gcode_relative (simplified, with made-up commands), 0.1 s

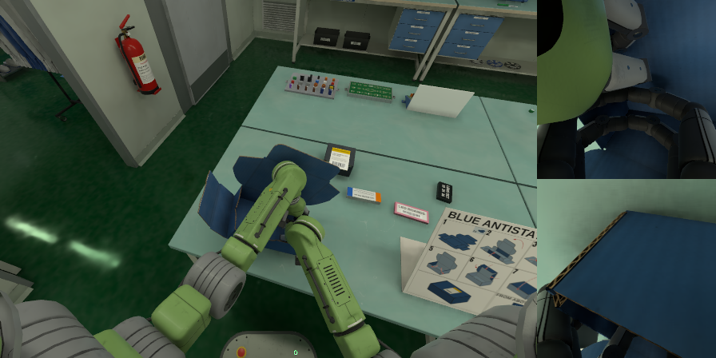R 464 -100 851, 45 -3 -89, 9 100 1, 6, tips 18 -13 130, 18 9 122, -18 0 118, -18 -19 132. L 505 -82 877, 6 -11 -99, 39 92 -8, 0, tips 18 7 130, 18 -6 130, -18 -4 128, -18 8 130. Base. Head 0 52. Camera 103 -1 1610, 62 0 -78, 0 -100 0

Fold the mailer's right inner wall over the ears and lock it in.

T1 G91 G1 X0.5 Y0.1 Z-0.3 A0.0 B0.0 C0.0 S0.0
T2 G91 G1 X0.5 Y0.1 Z-0.3
